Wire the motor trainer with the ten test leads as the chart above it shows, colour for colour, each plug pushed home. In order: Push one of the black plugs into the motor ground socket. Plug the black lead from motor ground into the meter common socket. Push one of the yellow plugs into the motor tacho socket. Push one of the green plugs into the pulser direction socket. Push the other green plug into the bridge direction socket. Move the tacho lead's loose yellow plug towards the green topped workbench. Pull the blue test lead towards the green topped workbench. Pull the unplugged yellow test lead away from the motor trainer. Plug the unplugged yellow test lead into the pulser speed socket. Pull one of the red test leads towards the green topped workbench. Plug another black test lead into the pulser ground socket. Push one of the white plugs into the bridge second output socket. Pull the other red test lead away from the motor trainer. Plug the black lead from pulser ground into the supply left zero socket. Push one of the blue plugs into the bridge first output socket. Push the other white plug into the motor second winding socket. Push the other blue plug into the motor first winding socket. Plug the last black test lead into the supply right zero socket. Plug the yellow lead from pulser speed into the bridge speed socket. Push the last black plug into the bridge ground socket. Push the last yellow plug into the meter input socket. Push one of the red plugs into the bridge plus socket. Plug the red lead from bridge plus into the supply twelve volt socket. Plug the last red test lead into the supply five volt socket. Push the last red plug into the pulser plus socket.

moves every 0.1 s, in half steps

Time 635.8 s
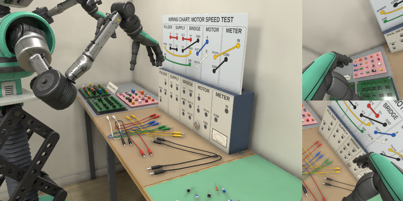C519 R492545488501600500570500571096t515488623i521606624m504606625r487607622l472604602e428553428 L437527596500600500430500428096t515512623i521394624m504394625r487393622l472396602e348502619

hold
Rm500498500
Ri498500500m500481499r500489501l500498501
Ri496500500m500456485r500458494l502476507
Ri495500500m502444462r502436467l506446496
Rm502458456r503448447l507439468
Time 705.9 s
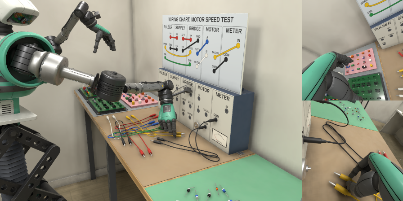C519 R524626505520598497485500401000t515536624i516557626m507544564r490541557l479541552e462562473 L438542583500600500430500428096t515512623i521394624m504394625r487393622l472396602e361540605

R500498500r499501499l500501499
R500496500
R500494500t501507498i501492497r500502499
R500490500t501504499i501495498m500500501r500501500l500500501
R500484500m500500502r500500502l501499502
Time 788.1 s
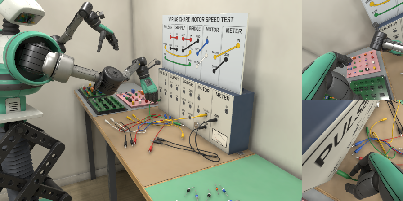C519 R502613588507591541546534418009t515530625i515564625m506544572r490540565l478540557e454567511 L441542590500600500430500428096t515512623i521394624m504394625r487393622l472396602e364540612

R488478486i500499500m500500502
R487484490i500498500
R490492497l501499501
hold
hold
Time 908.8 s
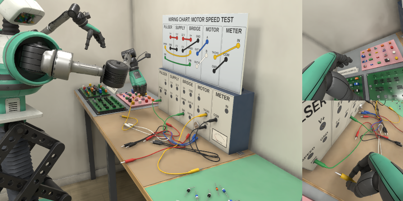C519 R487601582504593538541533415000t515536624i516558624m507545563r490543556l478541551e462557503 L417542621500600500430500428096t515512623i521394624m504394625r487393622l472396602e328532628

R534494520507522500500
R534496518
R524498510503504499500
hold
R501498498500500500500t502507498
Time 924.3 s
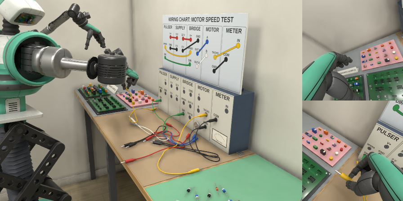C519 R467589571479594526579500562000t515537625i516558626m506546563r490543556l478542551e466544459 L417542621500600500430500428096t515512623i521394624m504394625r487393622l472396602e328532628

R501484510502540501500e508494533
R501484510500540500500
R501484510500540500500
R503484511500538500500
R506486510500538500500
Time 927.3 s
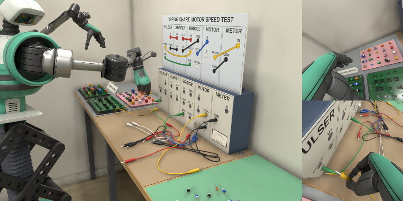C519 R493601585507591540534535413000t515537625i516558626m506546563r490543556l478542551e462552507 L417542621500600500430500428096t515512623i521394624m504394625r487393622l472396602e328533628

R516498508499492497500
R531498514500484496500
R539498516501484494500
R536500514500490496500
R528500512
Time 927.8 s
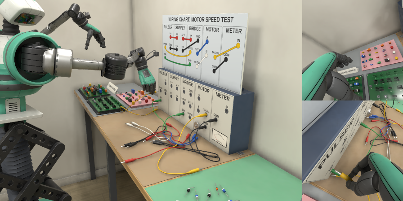C519 R500601588506591540543534417000t515537625i516558626m506546563r490543556l478542551e461551509 L417542621500600500430500428096t515512623i521394624m504394625r487393622l472396602e328533628

R520500510501498498500
hold
hold
R500498500
hold
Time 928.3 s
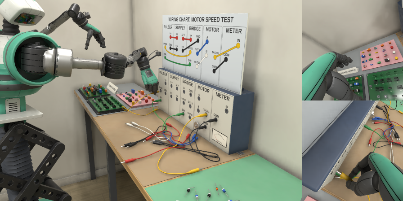C519 R503601589507591541544534417000t515537625i516558626m506546563r490543556l478542551e460550511 L417542621500600500430500428096t515512623i521394624m504394625r487393622l472396602e328533628

hold
R502498501
R503498502
R503500502502504497500e500492500
R502502501503508495500
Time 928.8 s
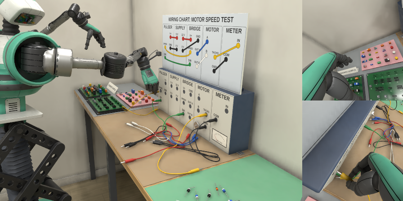C519 R503601589507591541544534417000t515537625i516558626m506546563r490543556l478542551e460550512 L417542621500600500430500428096t515512623i521394624m504394625r487393622l472396602e328533628

R501504503504512493500
R501506503504512493500
R502504504503508495500t504511497
hold
hold
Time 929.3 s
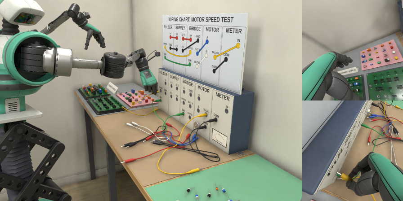C519 R503601589515589542539534415000t514537625i516558626m506546563r490543556l478542551e459550512 L417542620500600500430500428096t515512623i521394624m504394625r487393622l472396602e328532628

R503502502t504509497i501491497
Rt504507498i501493498m500499501
R505504503t504506498i501494498m500499502r500500501l500500501
R507504504t503505498i501494498m500499503r500499502l500499502
R509504505t503504499i501495498m500499503r500499503l501499503
R509504505m500499504r500499503
R507502504r500499503l501499502
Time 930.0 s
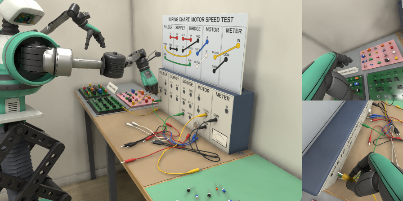C519 R504602590514589542539534415000t515536624i516559626m506544566r490542559l478541554e459550513 L417542620500600500430500428096t515512623i521394624m504394625r487393622l472396602e328532628

Rt502504499i501496499m500500503r500499503l500499502
Rt501504499m500500502
Rm500500502r500500502
Rt501506499i500494499m500500502l501500501
R503498499501502503500t502512496i501488496m500500501
R503494499499502506500t503519493i503480493m500500498r500501498l500501499
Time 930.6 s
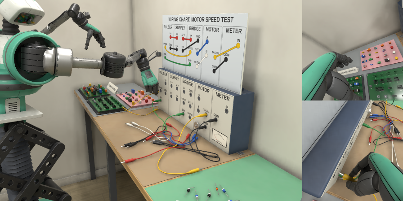C519 R504602590514589543539535415000t514536625i516559626m506544571r490541563l479540557e459550513 L417542621500600500430500428096t515512623i521394624m504394625r487393622l472396602e328532628

R503492499497504510500t504523491i504477490m500500497r500500497l500500498
R504492500495504509500m500500497r500500497l500500498
R506492501496504507500m500500497r500500497l501501498
R508492502i501476490m500500497l501501498
R509496505
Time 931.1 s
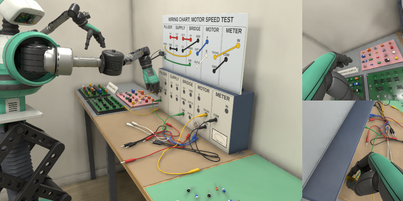C519 R505600590509591540534534412000t514538624i517558626m506544566r490541559l479541553e457548517 L417542620500600500430500428096t515512623i521394624m504394625r487393622l472396602e328532628

R509498505t505521492m500500497r500501498l500500498
R510498503
R508498502500500500500
R505502503t507522491i504477490m500501499r499501499l500501499
R503504502
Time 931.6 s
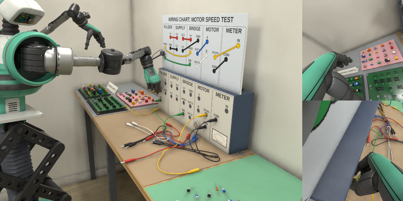C519 R506600591509592539534534412000t513538624i516558626m507544563r490542557l479541552e455548519 L417542620500600500430500428096t515512623i521394624m504394625r487393622l472396602e328532628

R502504501
hold
hold
hold
R503502502t505517493i500480491
R502502501500498500500t502507498i499492498
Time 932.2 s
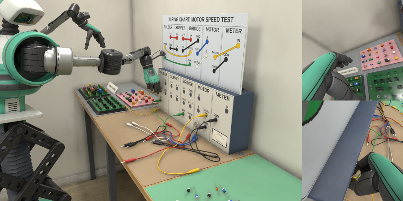C519 R506601591509592539534534412000t515538624i520558626m507545563r490543556l478542551e455548519 L417542620500600500430500428096t515512623i521394624m504394625r487393622l472396602e328532628

R497502498501494498500t500499500i499500500
R492500493502490497500t499499500i499501500
R486502492502486497500t499498500i500501500
R483500490501486498500t499498500i500502500
R483498490501488498500t499497500i500503500
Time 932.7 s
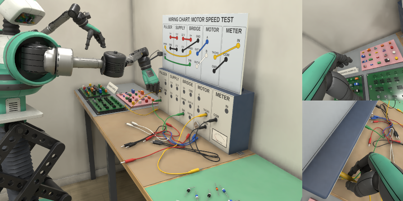C519 R504601590507591541542534416003t515535625i520561627m507545563r490543556l478542551e459549513 L418542621500600500430500428096t515512623i521394624m504394625r487393622l472396602e328532628

R488498493501492498500
R493500496t500499500i498501499m500499505r500499502l501498502
R498500499500498500500i497499499m500498507r500498506l501497503
Rm500498508l501498506
Ri498499500m500500506r500499503l500499505
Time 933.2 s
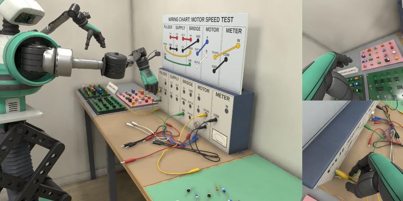C519 R502601588506591541546534418004t515533625i517562626m507543570r490541561l479539555e460550510 L417542621500600500430500428096t515512623i521394624m504394625r487393622l472396602e328532628

Rt500504500i499496500m500501505r500499505l500500505
Rt500506500i499494500
R500498500i500493500r500500503
Rt500506500i501493500
hold
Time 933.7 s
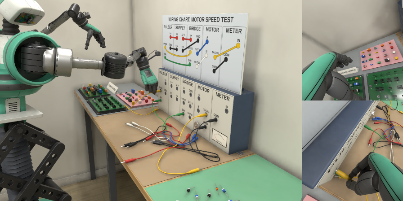C519 R502601589506591541546534418000t515538625i516556627m507544574r490540566l479539560e460550510 L417542621500600500430500428096t515512623i521394624m504394625r487393622l472396602e328532628

Rt501510496i502488495m500500499r500500499l500500499
R502500501t502522492i504476491m500500497r500500497l501500497
R505498503t503529487i505470486
R509496505t504531487i506471486m500500497r500500497
R511496509t504532485i506470484m500500497r500500497l501500497
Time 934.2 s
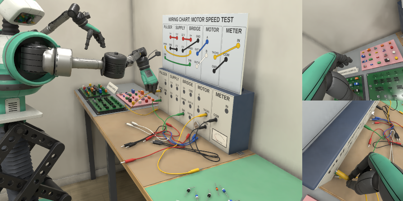C519 R502601588506591541545534418000t514538625i517553626m507544572r490540563l479539557e460550511 L417542620500600500430500428096t515512623i521394624m504394625r487393622l472396602e328532628

R516496512m500500497
R519496511m500500497r500500497
R518496513t505530486m500500497r500501497l500500498
R516494512
R516494512m500500497r500501498l500501498
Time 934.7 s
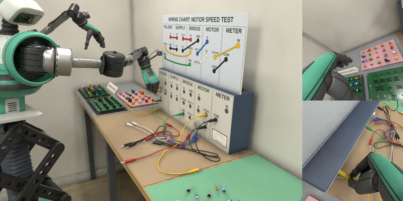C519 R504600590505591541545534417000t512542624i516556627m507544567r490540558l479539553e459549514 L417542620500600500430501428096t515512623i521394624m504394625r487393622l472396602e328532628

R516494512
Ri507466483m500500497r500501498
hold
Rt507527487m500501498r500501499l500501499
hold
R514496508t506525489i506468485m500501500r499501500
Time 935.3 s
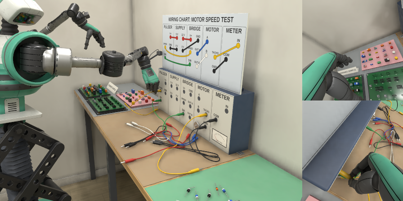C519 R504600590505591540545534417000t511542624i516557627m507545563r490542556l478541551e458549514 L417542620501600500430501428096t515512623i521394624m504394625r487393622l472396602e328532628

R508496502t505512495i503481492m500501503r500499502l500500502
R501498498t504496500i501498498m500499508r500499506l500499503
R498498496t503489501i499506499m500499506r500499505l501498507
R495496492t503488501i499507499m500499504l500499504
R490490489i499507499m500500502r500500502l500500503
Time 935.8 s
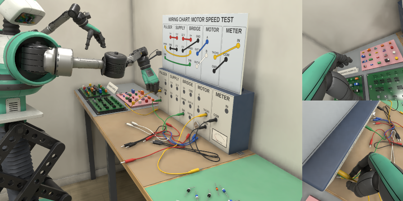C519 R503600590506591541545534418001t514536624i516560626m507544570r490541562l479539556e460550511 L418542621500600500430500428096t515512623i521394624m504394625r487393622l472396602e328532628

R487484487t501497500i500503499m500500502r500500502l500500502
R487478483m500500502r500500502
R486476477497498501500t500501500i500499501m499500502r500500502e514488473
R481480465496496500500i500499501r500500502e517490464
R475486452492492498500m500500502e518494450
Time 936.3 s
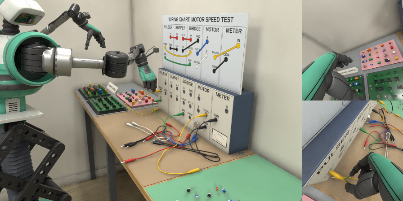C519 R499595584506591540547533418008t515530625i515564626m506544573r490541565l478539559e463548505 L417542621500600500430500428096t515512623i521394624m504394625r487393622l472396602e328533628

R470486438490488497500
R466486424487486495500l500500501
R466486412485484494500
R477490402485484494500
R495496395486484496500
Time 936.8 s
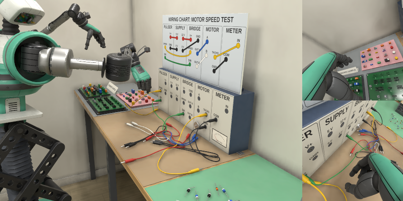C519 R492592567507594532557523421008t515531625i515563626m507544574r490541566l478539560e468548486 L417542621500600500430500428096t515512623i521394624m504394625r487393622l472396602e328532628

R511504392486482496500
R522510392486482496500e497486400
R526512394489484496500e489484401
R528510395489484496500e482484401
R528512395489484496500
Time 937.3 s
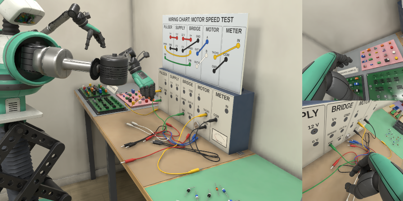C519 R496594537507597522570511429008t515531625i515563626m507544574r490541566l478539560e466545460 L417542621500600500430500428096t515512623i521394624m504394625r487393622l472396602e328532628

R528512395489482496500
R528512395489484496500
R528512395489484496500
R529516396489484496500
R530522399490484497500
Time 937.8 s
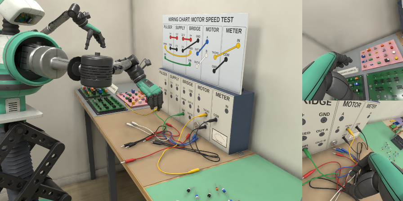C519 R503597512508599515579503439008t515531625i515563626m507544574r490541566l478539560e456541437 L417542621500600500430500428096t515512623i521394624m504394625r487393622l472396602e328532628

R535530402492484498500
R539538407496484500500
R542544411497486501500
R542548413497488501500
R539544419497488501500e470490473
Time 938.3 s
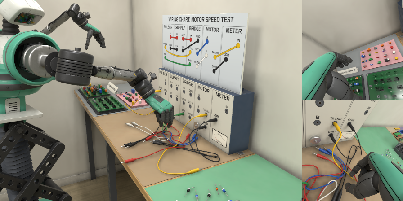C519 R514608486507599510587499451008t515531625i515563626m507544574r490541566l478539560e445536424 L417542621500600500430500428096t515512623i521394624m504394625r487393622l472396602e328532628

R534540427497488501500e478496482
R529532440499490502500e481498484
R524526452499492502500
R518516466
R507510481
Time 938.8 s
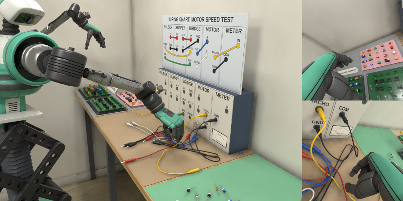C519 R520616471504599509591500458008t515531625i515563626m507544574r490541566l478539560e441535421 L417542620500600500430500428096t515512623i521394624m504394625r487393622l472396602e328532628

hold
hold
hold
R506502506500512500500t500502500i500498500
R510504511500524500500
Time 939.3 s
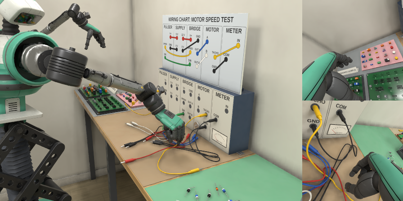C519 R521616471505599509589500454006t515531625i516562626m507544574r490541566l478539560e441535421 L417542620500600500430500428096t515512623i521394624m504394625r487393622l472396602e328532628

R511506513500532500500
R511506513498534499500
R511508513498536499500
R511508513500536500500
R509508512500534500500
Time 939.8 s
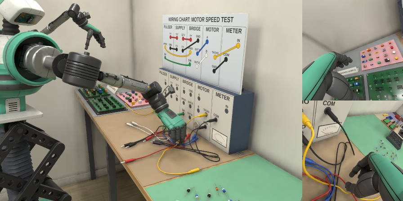C519 R524618474508599507573500431005t516533625i516561626m507544574r490541566l478539560e449539429 L417542621500600500430500428096t515512623i521394624m504394625r487393622l472396602e328532628

R508510510500532500500
R508518507500528500500
R504526505500520500500
R501530503500510500500
R500528500
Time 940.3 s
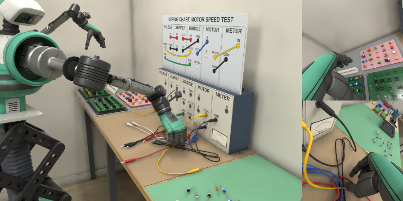C519 R526623476509599506557500418005t516533625i516561626m507544574r490541566l478539560e455543435 L417542621500600500430500428096t515512623i521394624m504394625r487393622l472396602e328532628

R498518499
hold
hold
R500498500
Rt499503500i500496500
Rt500505500i501494500
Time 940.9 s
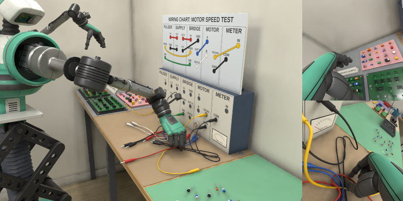C519 R525626476509599506557500418004t515533625i516560626m507544574r490541566l478539560e455543436 L417542621500600500430500428096t515512623i521394624m504394625r487393622l472396602e328532628

Rt500505500i501494500
Rt500505500i501493500
Rt500505500i501494499
Rt500505500i501494499
Rt500507499i501494498
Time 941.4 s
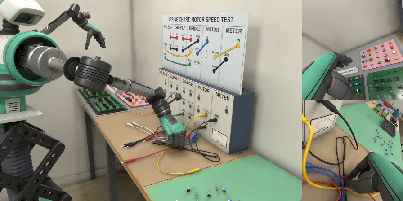C519 R525626476509599506557500418000t515539625i517553626m507544574r490541566l478539560e455543436 L417542621500600500430500428096t515512623i521394624m504394625r487393622l472396602e328532628

Rt500508499
Rt500507499i500498499
Rt501508497i501491497m500500499l501500499
Rt501513494i502484494m500500497r500500497l501500497
Rt502518492i504478492
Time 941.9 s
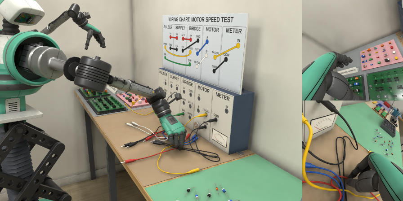C519 R525626476509599506557500418000t515542625i516553626m507544573r490541565l479539559e455543436 L417542621500600500430500428096t515512623i521394624m504394625r487393622l472396602e328532628

Rm500500497r500500497
Rm500500497r500500497l501500498
Rm500500497l501500498
Rt502519492m500500497r500500497l500500498
R500496493500496500500m500500497r500500497l500500498
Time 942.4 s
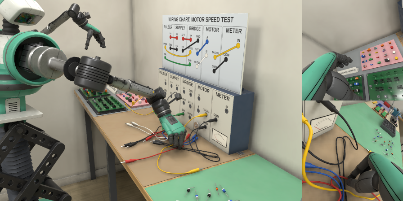C519 R525626476509599506557500418000t515541625i517551625m507544568r490540560l479539555e455543436 L417542621500600500430500428096t515512623i521394624m504394625r487393622l472396602e328532628

R499490478500490500500m500500497l500500498
R495484465500486500500m500500497r500501497l500501498
R494482459500484500500m500500497l500501498
R494482459500482500500
R497482459500484500500m500501498r499501499l500501499
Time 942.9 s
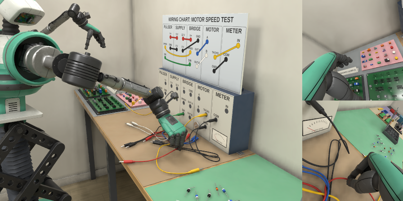C519 R524622467508599507568500426000t515541625i517551625m507544563r490541557l479540552e449539429 L417542621500600500430500428096t515512623i521394624m504394625r487393622l472396602e328532628

R497482459500486500500l500501499
R496484460500488500500r499501499
R497484459500488500500r500502499l500501499
R499484460500488500500
R499484460500490500500
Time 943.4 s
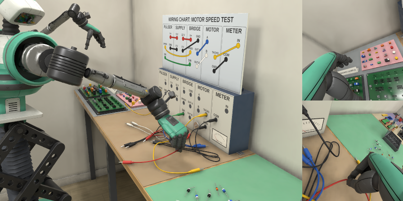C519 R524618458507599508575500433000t515541625i517551625m507545562r490543556l478542551e442535422 L417542621500600500430500428096t515512623i521394624m504394625r487393622l472396602e328532628

R500484458500490500500
R498484457500490500500t502520492e470488480
R498486457500490500500e468492479
R497486459500490500500
R500484458500490500500
